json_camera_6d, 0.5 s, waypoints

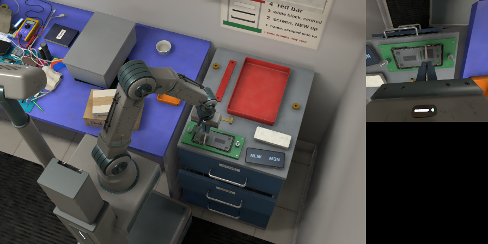R 95 30 1849, 6 50 86, -94 -27 22, 4. Base. Camera 1689, -4 -51 -86
{"arm": {"position": [0.095, 0.030, 1.849], "rotation": [-0.346, 0.820, -0.456, -0.937, -0.272, 0.220], "gripper": 0.004}, "base": [0.000, 0.000, 0.000]}

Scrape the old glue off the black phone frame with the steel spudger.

{"arm": {"position": [0.076, 0.026, 1.853], "rotation": [-0.463, 0.777, -0.427, -0.885, -0.380, 0.269], "gripper": 0.000}, "base": [0.000, 0.000, 0.000]}
